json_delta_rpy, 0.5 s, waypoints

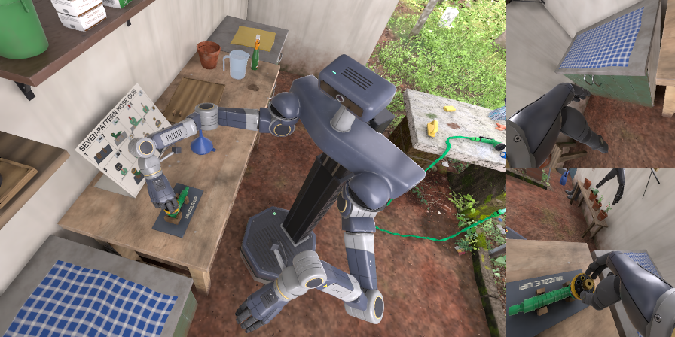R 582 -174 137, -1 0 -100, -1 100 0, 34, tips 15 22 124, 24 72 126, 6 71 125, -10 41 66, -22 39 59. L 490 276 173, 0 0 -100, -100 0 0, 96, tips 15 12 123, 21 -106 124, 4 -106 125, -13 -107 122, -28 -104 102. Base. Camera 631 313 982, -39 -45 -80, -84 53 11

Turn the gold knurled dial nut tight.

{"right": {"position": {"x": 0.2, "y": 0.1, "z": 0.4}, "rotation": {"roll": 0.0, "pitch": -0.1, "yaw": 34.3}, "grip": 0.36, "thumb": {"thumb_x": 0.5, "thumb_y": -0.3, "thumb_z": 0.4}, "index": {"index_x": 0.3, "index_y": 0.7, "index_z": -0.7}, "middle": {"middle_x": 0.0, "middle_y": 0.4, "middle_z": 0.0}, "ring": {"ring_x": 0.0, "ring_y": 0.1, "ring_z": 0.1}, "little": {"little_x": 0.4, "little_y": 0.4, "little_z": -0.3}}, "left": {"position": {"x": 0.1, "y": 0.9, "z": -0.4}, "rotation": {"roll": -0.1, "pitch": 0.0, "yaw": 0.0}}}
